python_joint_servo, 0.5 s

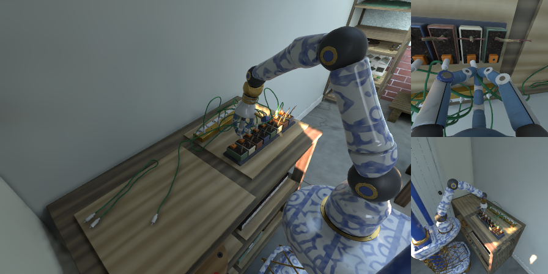R joints 3 26 -13 102 21 50 -88, 535 -70 954, 12 15 -98, 49 85 19, 2, tips 0 -14 146, 6 1 148, -6 1 147. Torso joints 520. Base. Camera 101 562 1537, 56 -55 -63, -72 -69 -3
arm.servo_j([0.054, 0.455, -0.234, 1.780, 0.370, 0.870, -1.540])
arm.gripper.move(0.002)
arm.move_thumb(0.000, -0.014, 0.146)
arm.move_index(0.006, 0.001, 0.148)
arm.move_middle(-0.006, 0.001, 0.147)
torso.move(0.520)
base.move(0.000, 0.000, 0.000)

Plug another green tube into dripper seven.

arm.servo_j([-0.021, 0.486, -0.282, 1.744, 0.260, 0.902, -1.433])
arm.gripper.move(0.004)
arm.move_thumb(0.000, -0.005, 0.141)
arm.move_index(-0.011, -0.006, 0.137)
arm.move_middle(0.011, -0.006, 0.137)
